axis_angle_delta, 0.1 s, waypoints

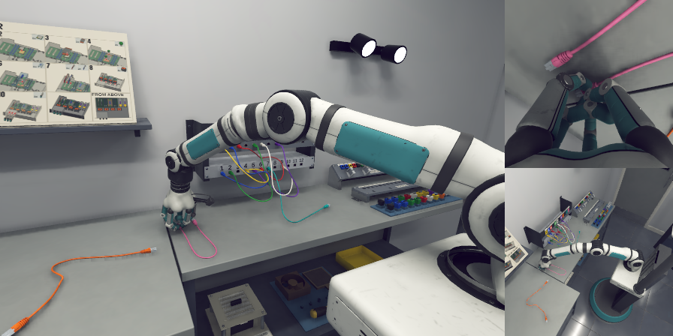R 760 332 870, 22 3 -98, -12 99 0, 8, tips 0 -6 141, -14 5 115, 6 11 138, -7 16 141, 20 7 90. Base. Camera -78 449 1308, 87 -40 -27, -41 -91 2

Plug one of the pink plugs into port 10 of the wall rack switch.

position: -0.4 0.0 1.3; rotation: -0.10 -0.95 0.30 0.5; gripper: 0.0; thumb: 0.0 1.6 -1.3; index: -0.4 0.1 -0.8; middle: -0.4 -1.0 -0.7; ring: 0.4 -1.4 -0.8; little: -0.1 0.0 0.3
base: 0.0 -0.1 0.0
